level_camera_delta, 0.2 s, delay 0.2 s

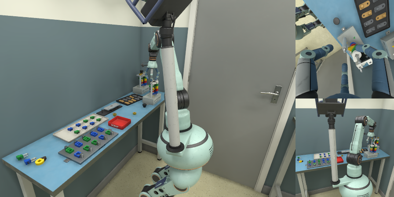R 43 363 1415, -1 100 -1, 7 2 100, 66, tips 0 -41 147, 35 20 147, -35 20 147. Base. Camera 597, 1 36 93, 100 -3 0

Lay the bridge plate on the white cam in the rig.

R451494484500489500509t500496500i505503500m496503500 B500500500
